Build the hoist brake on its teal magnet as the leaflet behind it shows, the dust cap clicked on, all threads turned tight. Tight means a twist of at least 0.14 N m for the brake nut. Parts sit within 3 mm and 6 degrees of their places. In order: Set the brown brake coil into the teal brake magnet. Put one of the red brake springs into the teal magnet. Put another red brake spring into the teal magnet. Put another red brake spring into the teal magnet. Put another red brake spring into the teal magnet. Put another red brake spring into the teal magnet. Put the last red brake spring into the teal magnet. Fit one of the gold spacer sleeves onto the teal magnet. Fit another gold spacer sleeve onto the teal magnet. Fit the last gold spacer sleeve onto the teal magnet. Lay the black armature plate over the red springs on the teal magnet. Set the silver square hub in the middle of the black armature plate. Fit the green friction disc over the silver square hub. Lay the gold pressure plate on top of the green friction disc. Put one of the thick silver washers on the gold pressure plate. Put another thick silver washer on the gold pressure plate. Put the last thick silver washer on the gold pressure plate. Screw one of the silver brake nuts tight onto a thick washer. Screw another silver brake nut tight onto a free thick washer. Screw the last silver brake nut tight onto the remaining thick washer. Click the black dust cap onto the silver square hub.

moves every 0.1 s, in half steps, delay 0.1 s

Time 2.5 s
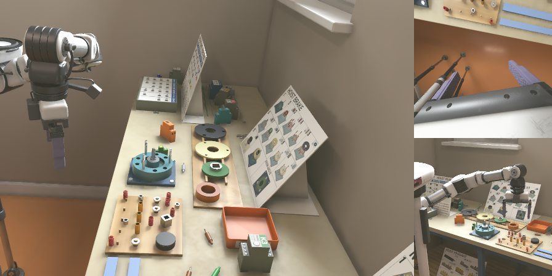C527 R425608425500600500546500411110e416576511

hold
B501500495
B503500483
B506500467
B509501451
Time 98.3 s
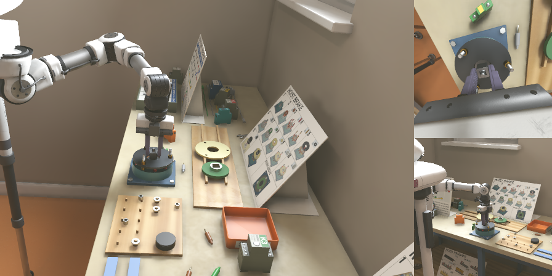C527 R469653510500600500600500507033e420590587

hold
hold
R499490502
R499474502
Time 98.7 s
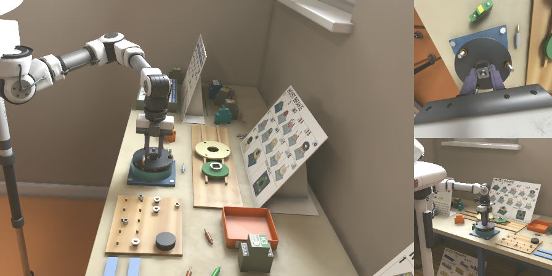C527 R469653510500600500600500507029e420590587

R510452502
R527434503
R552438505
R582464506
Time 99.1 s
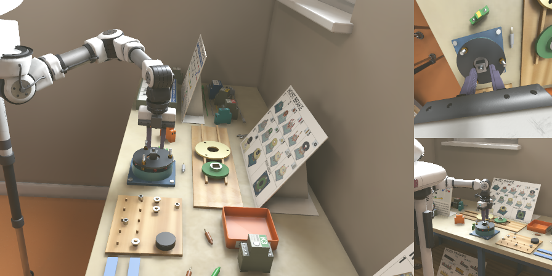C527 R472643511500600500600500507029e421585584

R601488508500502500523
R606500510
R606502510
R608504511
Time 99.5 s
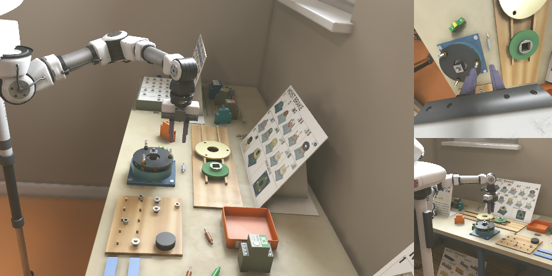C527 R492640513499600500600501506041e429587574

R606512510
R602528510
R588550509
R565572506
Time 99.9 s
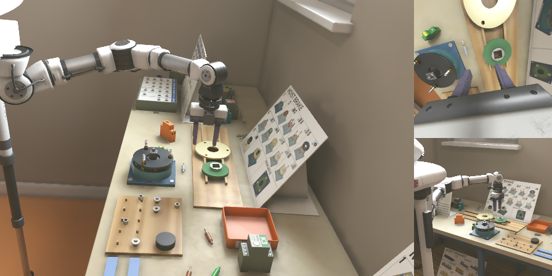C527 R511642514499600500600501506052e436591564

R540576504
R519562501
R506538500
R500516500
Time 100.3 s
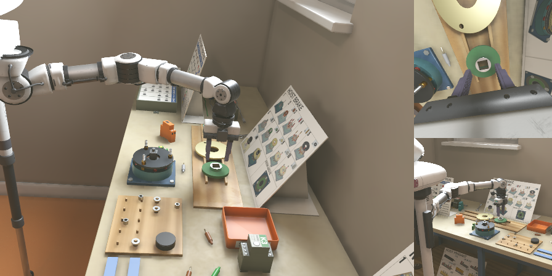C527 R521657515499600500600501506052e440600557

hold
hold
hold
R500514500500502500500
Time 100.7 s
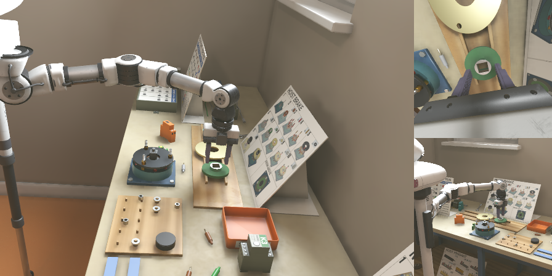C527 R521658515500600500600500506052e440600557

R500526500
R499528502
R500520500
R500512500
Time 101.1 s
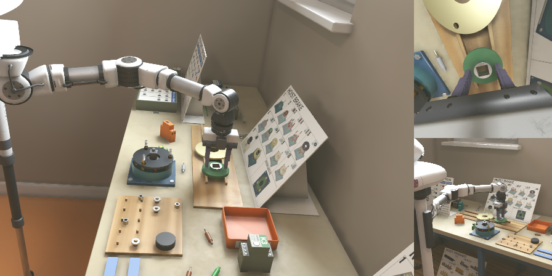C527 R521662515500600500600500505052e440602557

hold
hold
R500500500498500499483
hold
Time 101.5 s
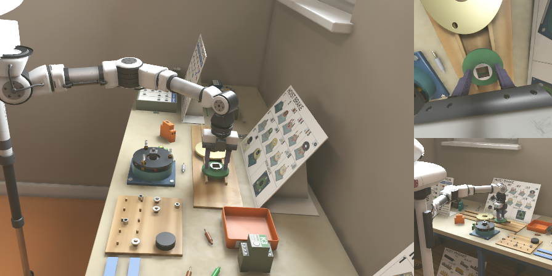C527 R521663515500600500600500505052e440603558

R500500500500500500500
hold
hold
hold
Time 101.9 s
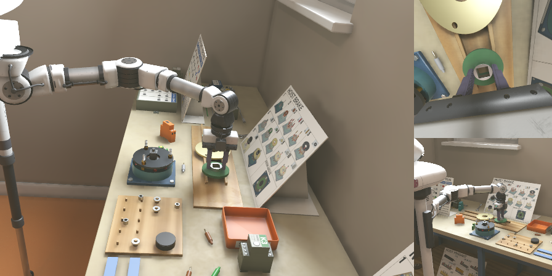C527 R521663515500600500600500505039e440603558

R500496500500500500494
R500484500
R498466499
R492440499
R481418499500498500500
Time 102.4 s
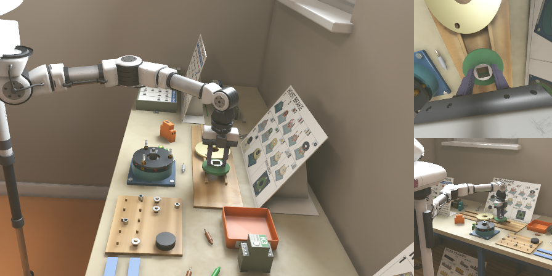C527 R520659515500600500600500505039e440601558

R462412497
R441420495
R421440493
R406458491
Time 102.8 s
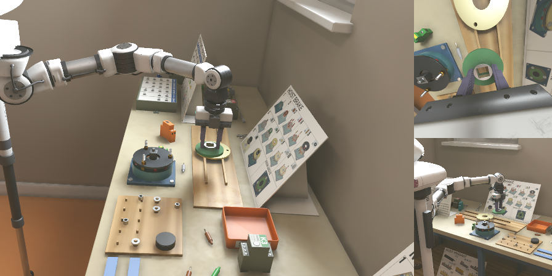C527 R511642514501600500600499506039e436592563

R399476492
R395488491499498502500
R394498490
R394502488
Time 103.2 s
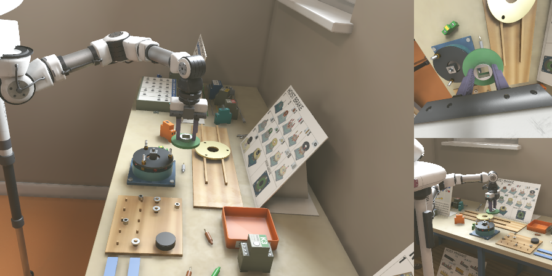C527 R491638513501600500600499507039e428586575

R400506490
R408510492
R438520493e480510526
R467526495
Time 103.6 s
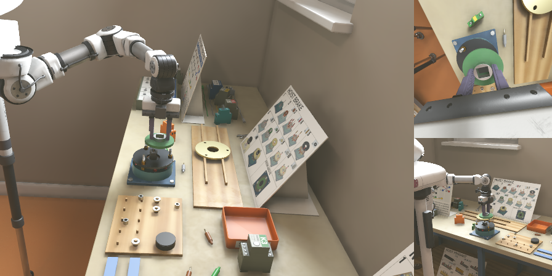C527 R470640511501600500600499507039e419584586

R490522498
hold
hold
hold
R500508500
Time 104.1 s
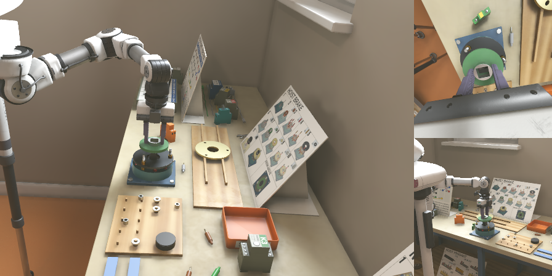C527 R469642511500600500600500507039e419586586

R500518500
R500520500
R500518500
R500514500
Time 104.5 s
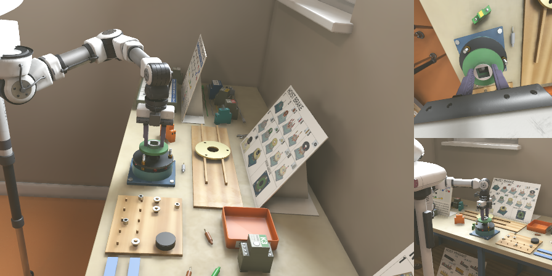C527 R469646511500600500600500507039e419588587

R500514500
R500524500500498500500
R500532500
R500524500
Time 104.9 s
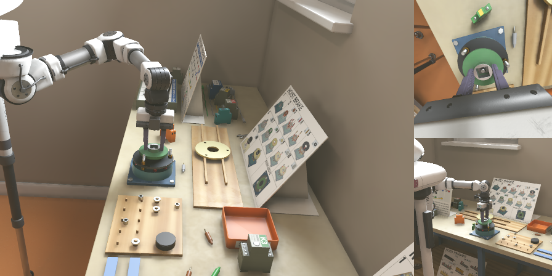C527 R469649511500600500600500507039e420589587

hold
R498500499
hold
R500500500500500500510
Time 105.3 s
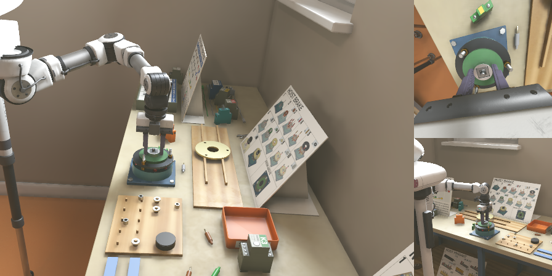C527 R469652510500600500600500508039e420590587

R500500500500500500506
hold
hold
R500498500
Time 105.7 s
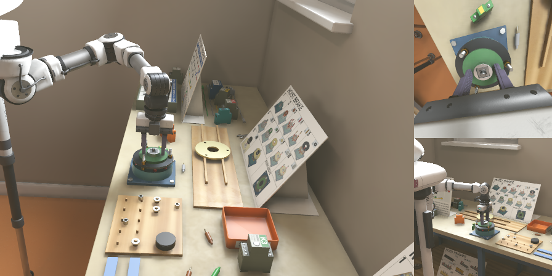C527 R469652510500600500600500508045e420590587

R500484500
R503464503
R518444514
R536438528
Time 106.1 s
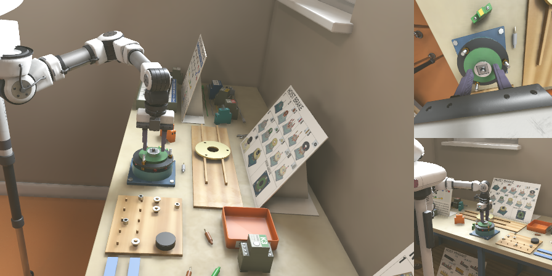C527 R469647511500600500600500507045e419589587

R557454546500502500500
R573480559500502500468
R582498567
R584502568
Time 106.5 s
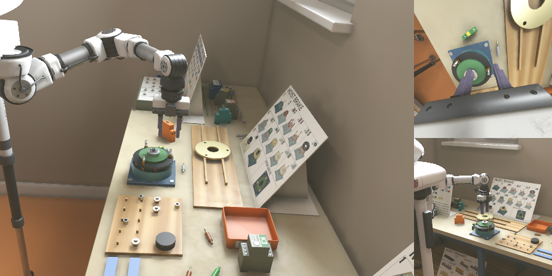C527 R484640522500600499600500507045e419587586

R584502568
R585500566501502498500
R585502566
R582508567
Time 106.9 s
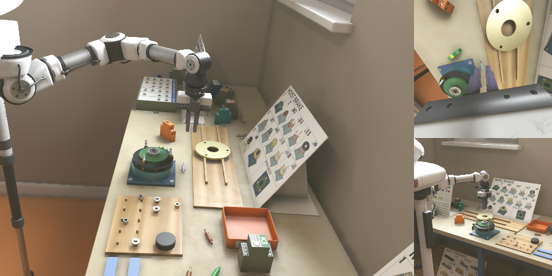C527 R501640536500600499600500506013e424590582

R579522564
R575540560
R559564546
R540578530503502499500
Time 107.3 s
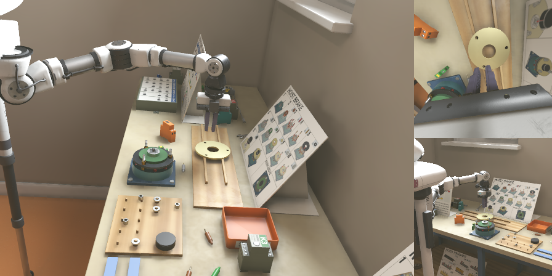C527 R516648548500600499600500506013e430596576

R520570515
R507550503
R502524501
R500508500
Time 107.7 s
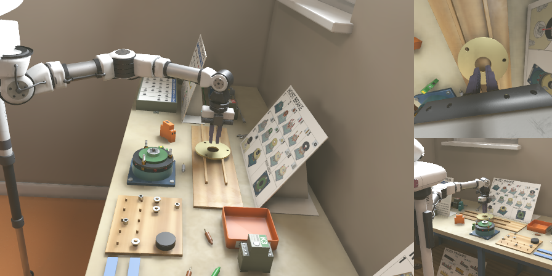C527 R519658550500600500600500505013e432601575

hold
hold
R500518500498502499500
R500532500498504499500
R500536500
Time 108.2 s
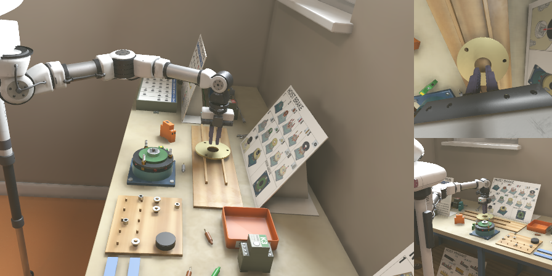C527 R519661550500600500600500504013e431603576

R500524500
R500514500
R500506500500500500513
R500502500500498500500
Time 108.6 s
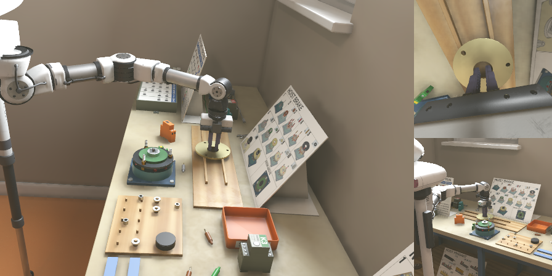C527 R519665550501600500600499503013e431605576

R500500500500496500500
hold
hold
hold
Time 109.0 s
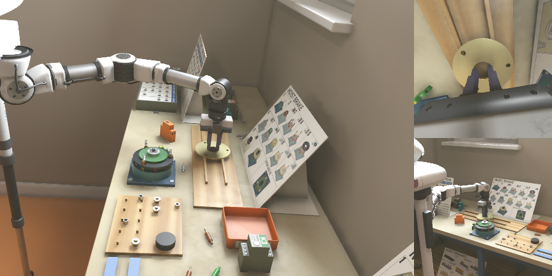C527 R519665550501600500600500505022e431605576

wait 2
R500496500
R500482500
R498462499
R494432493
R484414487
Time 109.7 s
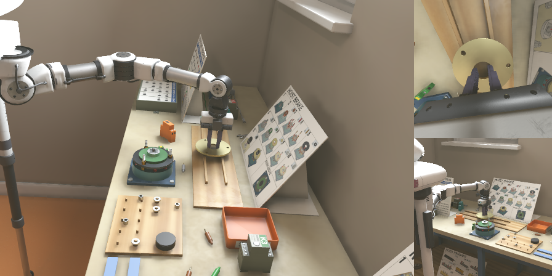C527 R518659550500600500600500505022e431602576

R468410473
R451418462
R437436449499498502500
R427454441
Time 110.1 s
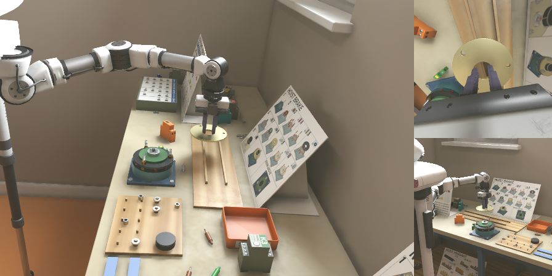C527 R511644544501600500600499505022e428594579

R421474436
R419488435
R418494433500498500500
R416496432
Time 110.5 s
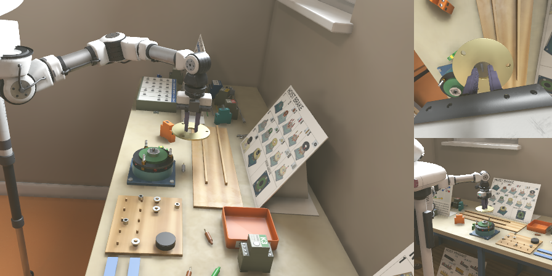C527 R495640531500600499600500506022e422589584

R416498432
R416498432
R421502434
R427508441
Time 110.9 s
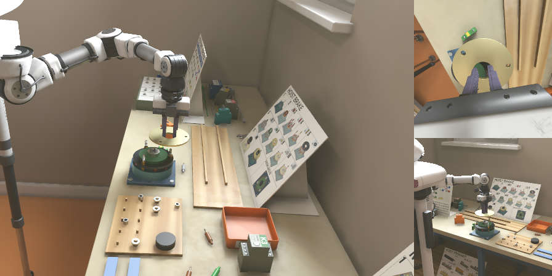C527 R476640516500600500600500507022e419586587

R450518459
R474524478
R492518492
hold
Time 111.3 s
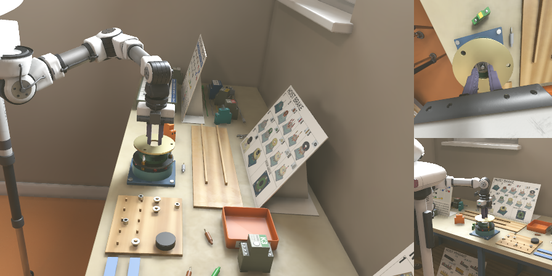C527 R469645510500600500600500507022e419587586

hold
hold
R500500500498500499500
R500502500
R499506502
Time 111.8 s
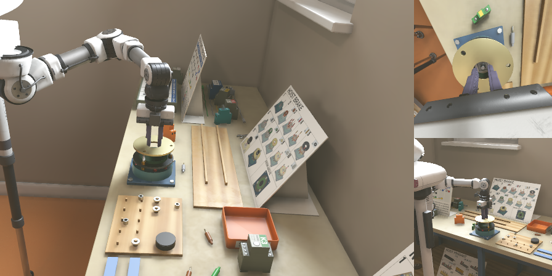C527 R469645510500600499600500507022e419587587

R499510502
R500518500
R500522500
R498514499
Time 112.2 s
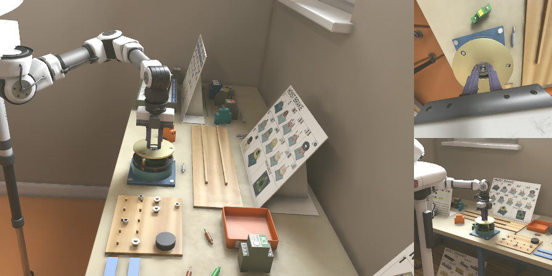C527 R469649511500600499600500507022e419589587

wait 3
R500500500500500500490
R500500500500500500490
R500500500498500499490
hold
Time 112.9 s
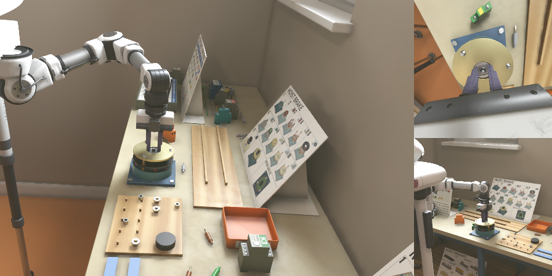C527 R469650511500600499600500507022e419589587

R501500498498500499500
R500500500500500500503
hold
hold
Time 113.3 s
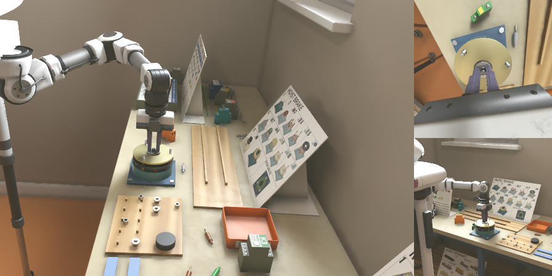C527 R469650510500600498600500507015e419589587

R501480498
R499460491
R500450459
R501456425500498500516
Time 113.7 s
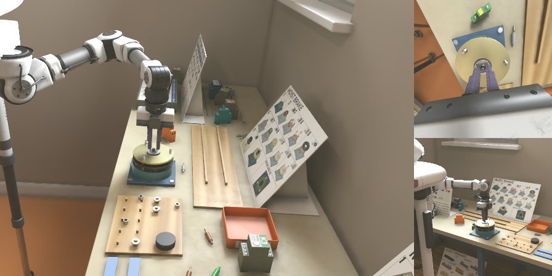C527 R469646510500600498600500507015e419588587

R502474397
R502490386500498500500
R502500382500498500500
R502500382
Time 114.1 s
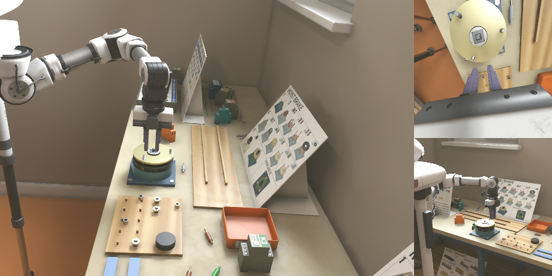C527 R469640488500600498600500508031e431583568

R501500383500498500500
R501500383
R501500383501498498500
R504500382501498498500
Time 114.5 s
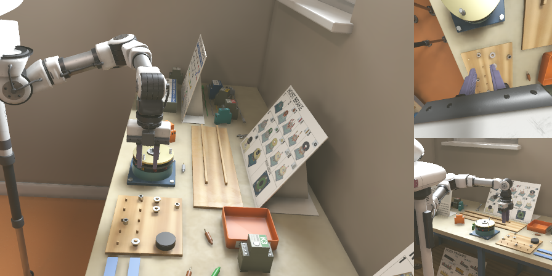C527 R469640464500600499600501509031e439583547

R503504384
R503510384500498500500
R503528390
R501548399498498499500
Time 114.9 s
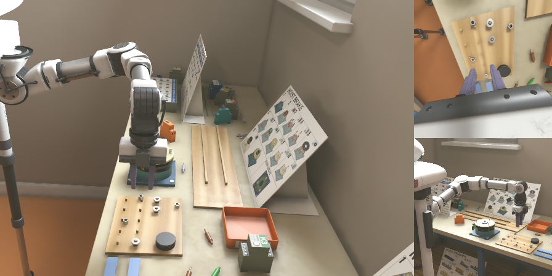C527 R470641440500600500599500511031e442586523

R502574423498498499500
R503588447
R502578475500498500500
R499556491
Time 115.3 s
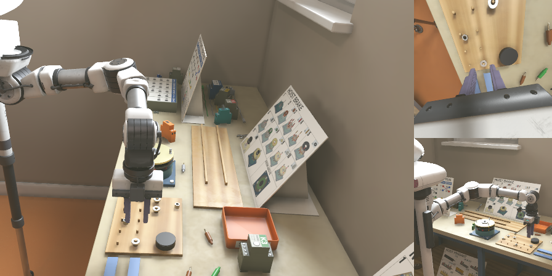C527 R470654426499600500599501512031e443592513

R500528500
R500510500
hold
hold
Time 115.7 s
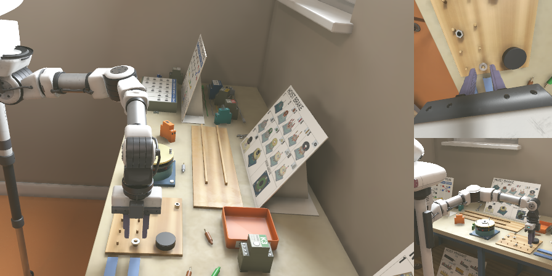C527 R470662425499600500599501513031e444596511

R500512500
R500524500
R500528500501500498500
R500520500
R500510500
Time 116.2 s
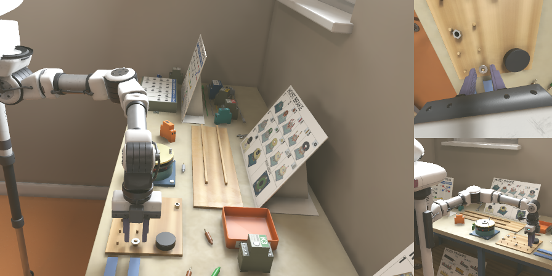C527 R470666425500600500599500513031e444598511

hold
hold
R500500500500500500487
hold
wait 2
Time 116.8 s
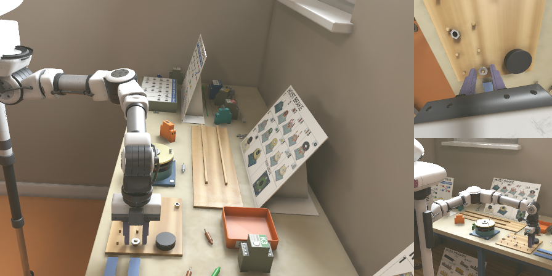C527 R470667425500600500599500513031e444598511

hold
hold
R500490500
R500472500
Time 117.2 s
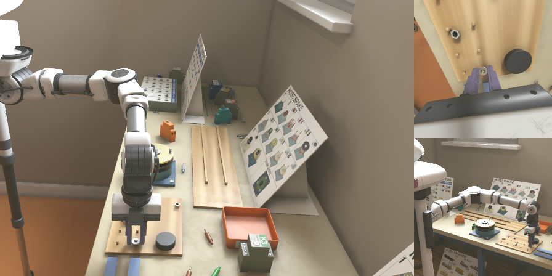C527 R470666425500600500599500513020e444598511

R500444506
R499416519
R496406542500502500500
R494412567
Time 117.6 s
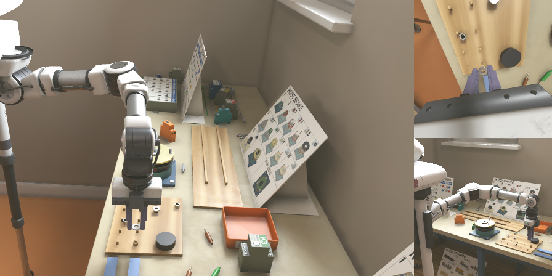C527 R469651429501600500599500512020e443590516

R493434588500502500500
R491456605
R489476613499502502500
R488490616
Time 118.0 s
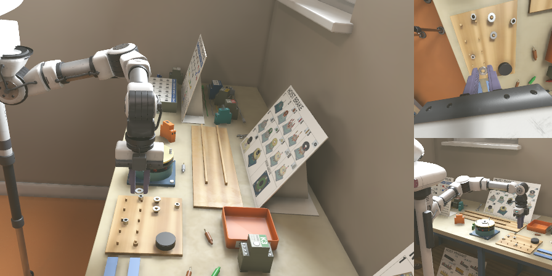C527 R468641446501600499599499511020e442584530

R488498616502502501500
R488502616502502501500
R488502616
R489500619499502502500
